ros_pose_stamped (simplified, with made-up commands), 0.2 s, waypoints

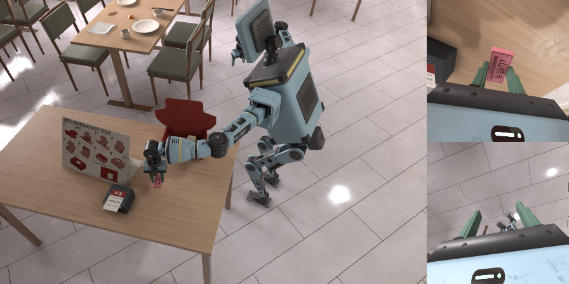R 443 -297 154, 15 -12 -98, -56 -83 2, 76. L 387 772 111, -8 12 -99, -88 -48 1, 39. Base. Camera -282 1401 1410, 31 -58 -76, -88 -48 0
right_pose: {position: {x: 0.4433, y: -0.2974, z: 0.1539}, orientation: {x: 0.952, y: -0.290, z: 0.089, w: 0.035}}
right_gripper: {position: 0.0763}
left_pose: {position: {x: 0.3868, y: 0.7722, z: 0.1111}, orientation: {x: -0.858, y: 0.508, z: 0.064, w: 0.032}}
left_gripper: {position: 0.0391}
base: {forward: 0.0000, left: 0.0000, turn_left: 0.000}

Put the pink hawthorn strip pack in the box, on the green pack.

left_pose: {position: {x: 0.3974, y: 0.7412, z: 0.1120}, orientation: {x: -0.765, y: 0.641, z: 0.050, w: 0.027}}
left_gripper: {position: 0.0293}
